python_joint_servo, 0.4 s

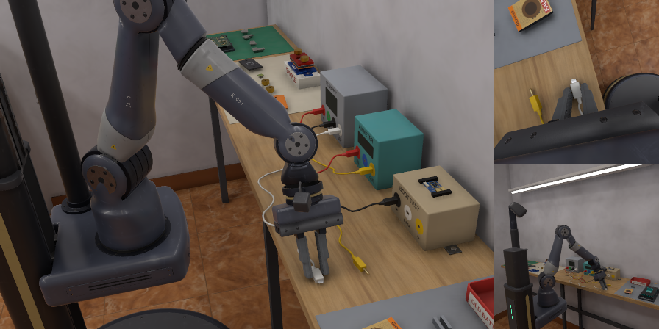R joints 32 28 104 -34 39 82, 381 -295 16, 1 -43 -90, -100 -2 0, 19. Torso joints 371. Base. Camera 167 -1000 674, 13 85 -51, 98 -20 -8
arm.servo_j([0.561, 0.482, 1.806, -0.593, 0.687, 1.425])
arm.gripper.move(0.019)
torso.move(0.371)
base.move(0.000, 0.000, 0.000)

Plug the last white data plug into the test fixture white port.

arm.servo_j([0.562, 0.475, 1.812, -0.589, 0.682, 1.404])
arm.gripper.move(0.000)
